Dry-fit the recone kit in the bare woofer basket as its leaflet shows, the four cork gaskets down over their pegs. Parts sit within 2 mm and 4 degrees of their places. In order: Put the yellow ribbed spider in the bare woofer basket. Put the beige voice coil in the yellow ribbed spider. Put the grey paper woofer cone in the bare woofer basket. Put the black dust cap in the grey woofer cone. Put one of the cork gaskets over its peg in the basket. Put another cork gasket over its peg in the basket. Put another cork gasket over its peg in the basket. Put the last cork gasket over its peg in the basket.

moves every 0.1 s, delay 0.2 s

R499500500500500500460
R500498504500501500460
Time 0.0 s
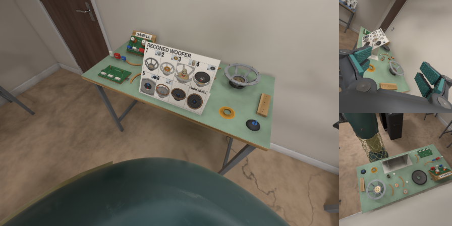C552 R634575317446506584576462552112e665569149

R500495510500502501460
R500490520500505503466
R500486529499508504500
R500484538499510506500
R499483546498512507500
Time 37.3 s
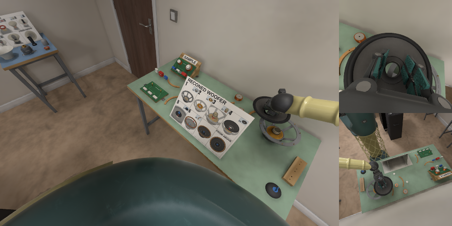C552 R651652375547574547570501429044e669548256

R525516470499509499500
R518521478499507500500
R511522487499505500500
R505520494
R501516498
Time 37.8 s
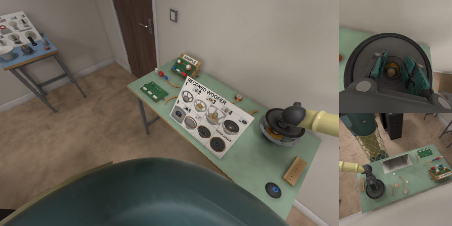C552 R663661361554574539558500418044e673553247

R499512499
R499507499
R499504500
hold
hold
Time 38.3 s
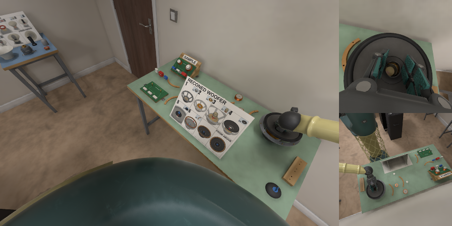C552 R664667360555574538558500418044e673556248

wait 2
R500500500
R499502500
R499504500
R499505500
R499504500
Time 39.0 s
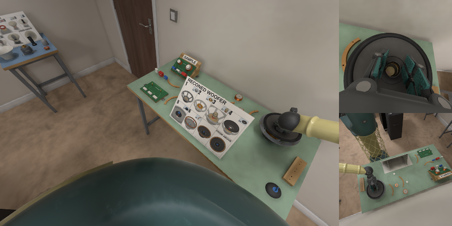C552 R664668360555574538558500418044e673556249

R499504500
R499504500
R500505500
R500505500
R499505500
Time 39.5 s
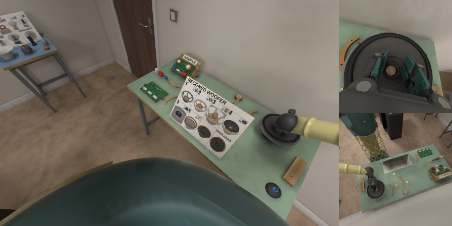C552 R664671360555574538558500418044e672558250

R499504500
R499504500
R499504500
hold
R500500500500500500500
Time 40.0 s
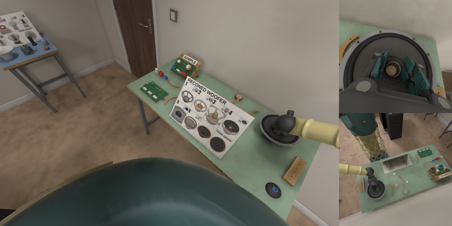C552 R664673360555574538558500418044e672560251

hold
hold
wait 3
R499499499
hold
R499500499
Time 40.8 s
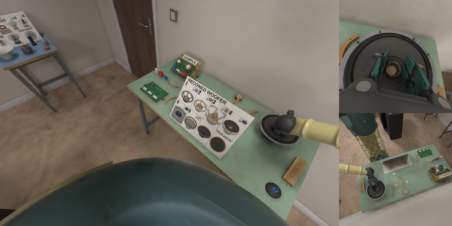C552 R664673360555574538558500418044e672560250

R499501500500500500510
R499500500500500500506
hold
hold
hold
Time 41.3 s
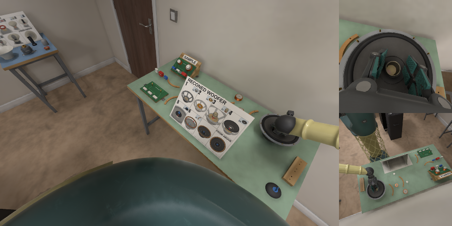C552 R663673360555574538558500418051e672560250

hold
hold
R500494500
R500486499
R498477497
R496472493499499501478
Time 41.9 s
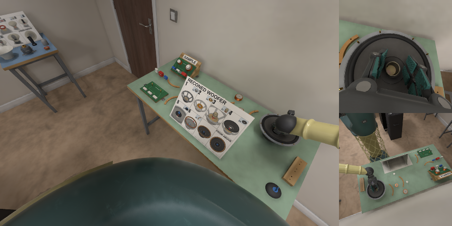C552 R663670360555574538558500418050e673558249

R493473486499497502500
R491478479499497502500
R488485469498497502500
R485490462498496502500
R483495457498496502500
